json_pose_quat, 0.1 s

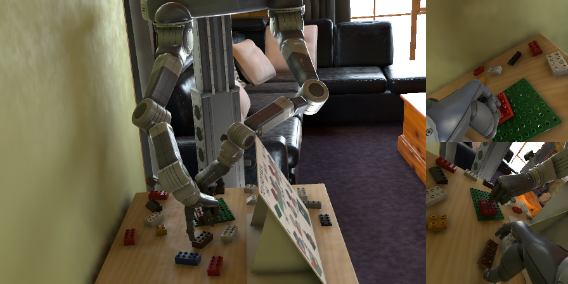R 466 -318 47, 0 0 -100, -56 83 0, 76, tips 15 1 124, 24 92 125, 7 92 126, -10 40 66, -22 39 60. L 315 -229 50, -2 0 -100, 15 99 0, 0, tips 21 -44 80, 15 -61 128, 6 -44 74, -10 -40 66, -22 -39 60. Base. Camera 1775 -781 777, -88 35 -32, 39 92 -8
{"right": {"position": [0.466, -0.318, 0.047], "rotation": [0.002, -0.295, 0.956, 0.001], "gripper": 0.076, "thumb": [0.015, 0.001, 0.124], "index": [0.024, 0.092, 0.125], "middle": [0.007, 0.092, 0.126], "ring": [-0.010, 0.040, 0.066], "little": [-0.022, 0.039, 0.060]}, "left": {"position": [0.315, -0.229, 0.050], "rotation": [0.008, -0.077, -0.997, 0.001], "gripper": 0.000, "thumb": [0.021, -0.044, 0.080], "index": [0.015, -0.061, 0.128], "middle": [0.006, -0.044, 0.074], "ring": [-0.010, -0.040, 0.066], "little": [-0.022, -0.039, 0.060]}, "base": [0.000, 0.000, 0.000]}

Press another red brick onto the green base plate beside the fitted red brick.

{"right": {"position": [0.466, -0.318, 0.046], "rotation": [0.002, -0.295, 0.956, 0.000], "index": [0.024, 0.093, 0.125], "ring": [-0.010, 0.041, 0.065]}, "left": {"position": [0.312, -0.231, 0.056], "rotation": [0.007, -0.078, -0.997, 0.001], "thumb": [0.022, -0.045, 0.081], "index": [0.016, -0.054, 0.127], "little": [-0.022, -0.038, 0.060]}}
